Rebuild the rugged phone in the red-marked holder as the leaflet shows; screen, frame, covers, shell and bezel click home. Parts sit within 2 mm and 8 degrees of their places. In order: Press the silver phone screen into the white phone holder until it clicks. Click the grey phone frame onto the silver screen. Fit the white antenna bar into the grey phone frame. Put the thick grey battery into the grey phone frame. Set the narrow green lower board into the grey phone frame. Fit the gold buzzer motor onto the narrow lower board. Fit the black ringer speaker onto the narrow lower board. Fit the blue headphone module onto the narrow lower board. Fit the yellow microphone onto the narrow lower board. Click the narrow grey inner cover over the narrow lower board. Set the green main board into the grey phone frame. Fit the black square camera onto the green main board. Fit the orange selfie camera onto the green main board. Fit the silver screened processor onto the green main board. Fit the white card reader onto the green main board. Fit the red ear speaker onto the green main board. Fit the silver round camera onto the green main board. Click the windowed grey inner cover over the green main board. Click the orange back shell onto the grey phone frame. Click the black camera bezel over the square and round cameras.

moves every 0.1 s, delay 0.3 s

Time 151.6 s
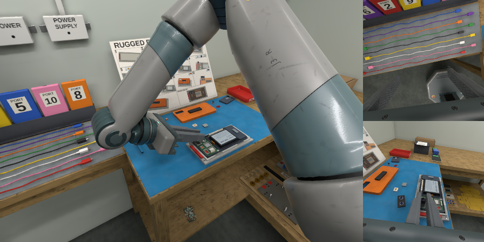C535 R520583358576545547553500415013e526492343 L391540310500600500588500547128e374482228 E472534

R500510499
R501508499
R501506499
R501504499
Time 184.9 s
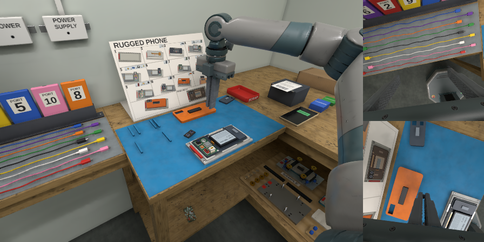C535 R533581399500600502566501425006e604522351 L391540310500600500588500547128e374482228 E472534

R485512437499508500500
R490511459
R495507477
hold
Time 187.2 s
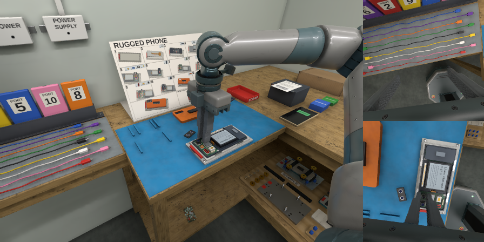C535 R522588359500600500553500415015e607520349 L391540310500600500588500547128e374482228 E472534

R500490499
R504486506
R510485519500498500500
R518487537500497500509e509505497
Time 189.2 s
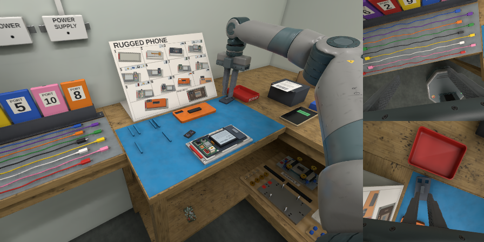C535 R557586433499600499571500429020e595527357 L391540310500600500588500547128e374482227 E472534

hold
hold
R499504499
R499509499
R500511499
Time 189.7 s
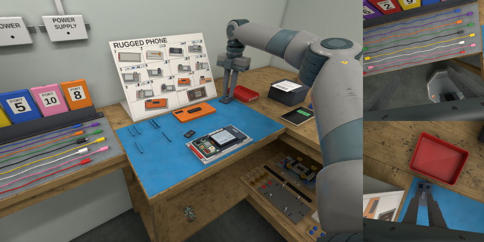C535 R558587435500600500571500430020e593528358 L391540310500600500588500547128e374482227 E472534

R500510499
hold
R500502499500500500487
hold
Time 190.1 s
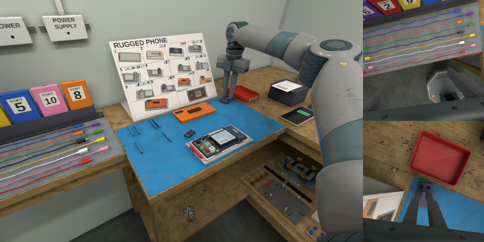C535 R558590435500600500571500430020e593529358 L391540310500600500588500547128e374482227 E472534

hold
hold
R499497499
R499489498500500500497
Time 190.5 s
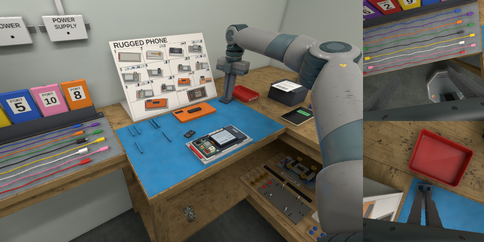C535 R558591435500600500571500430009e594530358 L391540310500600500588500547128e374482227 E472534

R499479496500499500500
R495472486500494500500
R489471472500488500500e513485490
R481477454500479500500e526487484
R475484440500473500500e532491482
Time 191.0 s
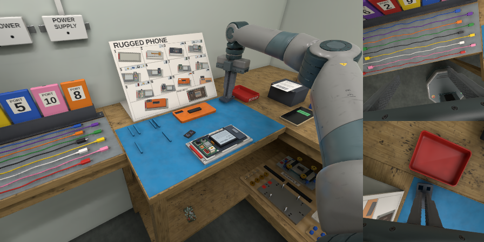C535 R558588435500600500572500430009e593529358 L391540310500600500588500547128e374482227 E472534

R472491430500468500500e534497482
R470495425500466500500e531502484
R469498423499466500500e525501486
R469499423499466500500
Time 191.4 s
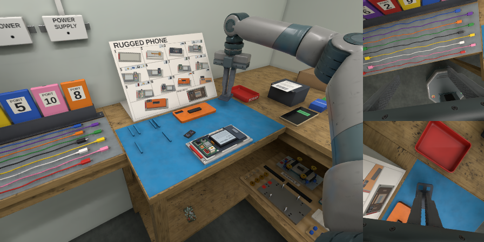C535 R553582424500600500583500444009e600525354 L391540310500600500588500547128e374482227 E472534

R469499423498465500500
R469499423498465501500
R469499423498465500500e504497497
R469499423499465500500e499494499
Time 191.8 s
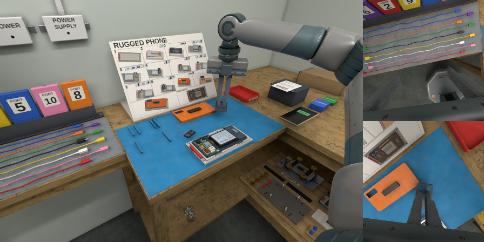C535 R542581399501600502598500481009e610525349 L391540310500600500588500547128e374482228 E472534

R469499423499465500500e494491501
R469500425499466500500e488491504
R473506433498470500500e487493506
R478512445498476500500
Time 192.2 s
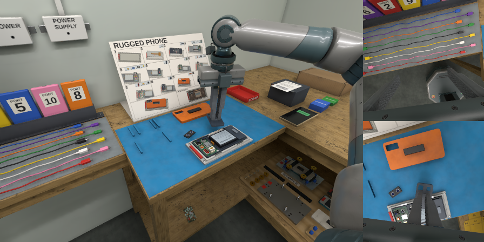C535 R533581375501600501598499519009e612525347 L391540310500600500588500547128e374482228 E472534

R486511464498484501500
R492507480
hold
hold
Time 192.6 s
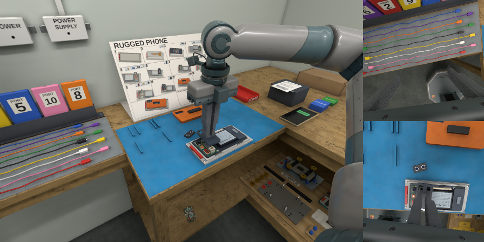C535 R525582357501600501589499546009e609522348 L391540310500600500588500547128e374482228 E472534

hold
hold
R500503499
R500506499
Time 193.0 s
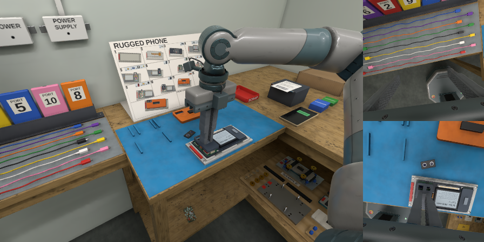C535 R523584353500600500585500553009e608522349 L391540310500600500588500547128e374482228 E472534

R500508499
R500508499
R500507499
R500506499
hold
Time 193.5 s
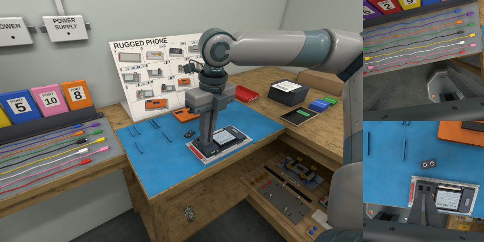C535 R523586353500600500585500553009e608523349 L391540310500600500588500547128e374482228 E472534

hold
R500505499499500499500
hold
hold
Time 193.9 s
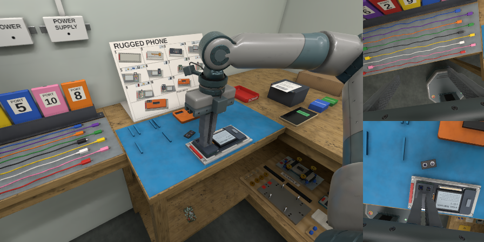C535 R523587353499600500585500553009e608524350 L391540311500600500588500547128e374482228 E472534

R501501499
R501498499498500499500
hold
R501498499
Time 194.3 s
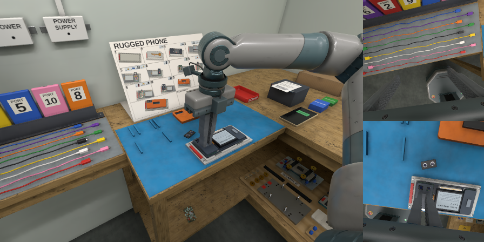C535 R523587353499600500585500553009e608524350 L391540311500600500588500547128e374483228 E472534

R501499499499500499500
R501501499
R500503499
R500505499
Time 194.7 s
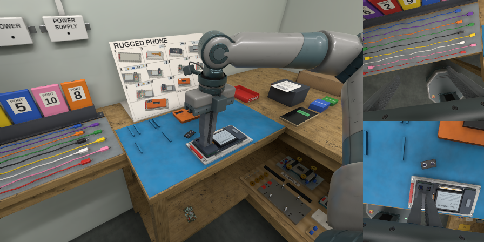C535 R523587353500600499585501553009e608524350 L391540311500600500588500547128e374482228 E472534

hold
hold
hold
R501501499
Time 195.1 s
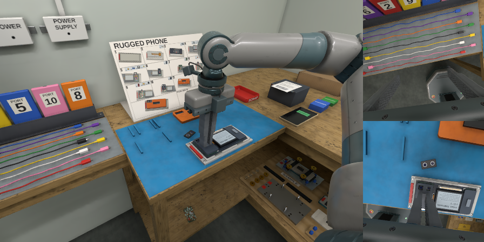C535 R523587353500600499585500553009e608524350 L391540311500600500588500547128e374482228 E472534

R501498499499500499500
hold
R501498499
R501500499
